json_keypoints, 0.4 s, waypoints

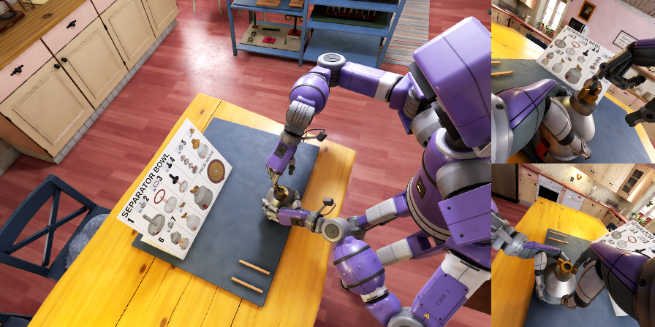R 467 -52 1081, -8 10 -99, 74 67 1, 39, tips 15 11 124, 16 87 125, 7 43 74, -10 40 66. L 480 -21 1003, 24 -86 -44, -96 -26 -1, 96, tips 16 11 123, 22 -104 124, 4 -101 126, -13 -102 122. Base. Camera 536 397 1874, 6 -55 -84, -100 2 -8
{"right": {"points": [477.2, -64.2, 1199.9, 445.7, -71.7, 1080.7, 489.0, -32.1, 1081.2], "thumb": [14.6, 11.4, 124.1], "index": [15.6, 86.8, 125.5], "middle": [6.5, 43.4, 74.5], "ring": [-9.7, 40.0, 65.6]}, "left": {"points": [450.6, 82.5, 1056.2, 423.6, -36.4, 1002.4, 535.5, -5.8, 1003.5], "thumb": [15.7, 11.2, 122.8], "index": [21.7, -104.1, 124.4], "middle": [4.1, -101.0, 125.9], "ring": [-12.7, -102.0, 121.6]}, "base": [0.0, 0.0, 0.000]}

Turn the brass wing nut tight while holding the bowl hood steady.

{"right": {"points": [448.7, -64.0, 1198.6, 418.3, -72.5, 1079.5, 458.6, -33.5, 1079.7], "index": [14.4, 80.9, 125.1], "middle": [6.6, 43.4, 73.7], "ring": [-9.7, 40.2, 65.3]}, "left": {"points": [451.0, 82.6, 1055.0, 429.7, -34.8, 1001.7, 529.6, -7.3, 1001.8], "thumb": [15.5, -13.0, 126.7], "index": [18.6, -90.7, 127.5], "middle": [4.7, -89.7, 126.5], "ring": [-11.6, -94.1, 122.6]}}
